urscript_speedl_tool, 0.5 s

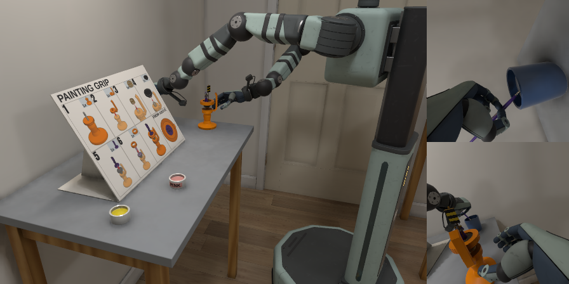R 19 379 1253, -69 44 -58, -64 2 77, 46, tips 13 10 105, 17 68 106, 3 68 105, -11 69 102. L -280 364 1233, -74 66 -15, 34 17 -93, 0, tips 15 -31 91, 16 -44 92, 6 -38 53, -9 -36 47. Base. Camera 1258, 0 40 92, 100 0 0

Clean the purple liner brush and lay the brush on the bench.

speedl(in_tool([0.000, 0.000, 0.000, 0.00, 0.00, 0.00]), a=5) # right
rq_move(110) # right
set_thumb([0.000, 0.000, 0.000]) # right
set_index([0.000, 0.000, 0.000]) # right
set_middle([0.000, 0.000, 0.000]) # right
set_ring([0.000, 0.000, 0.000]) # right
speedl(in_tool([-0.009, -0.008, 0.011, 0.00, 0.00, 0.00]), a=5) # left
rq_move(255) # left
set_thumb([0.000, 0.000, 0.000]) # left
set_index([0.000, 0.000, 0.000]) # left
set_middle([0.000, 0.000, 0.000]) # left
set_ring([0.000, 0.000, 0.000]) # left
set_base([0.000, 0.000, 0.000])
